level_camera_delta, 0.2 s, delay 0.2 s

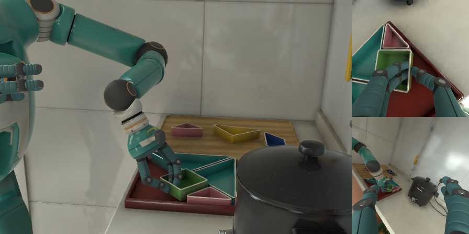R -235 183 672, 87 7 48, 46 -42 -78, 126, tips 0 -75 146, 12 74 147, -12 74 147. L -9 479 922, 48 86 -20, -74 28 -61, 0, tips 0 8 144, 12 -8 146, -12 -7 146. Base. Camera 521, 0 32 95, 100 -1 0

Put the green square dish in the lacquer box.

R500500500 L504514501500500500500t500473483i500524487m500522488 B500500500
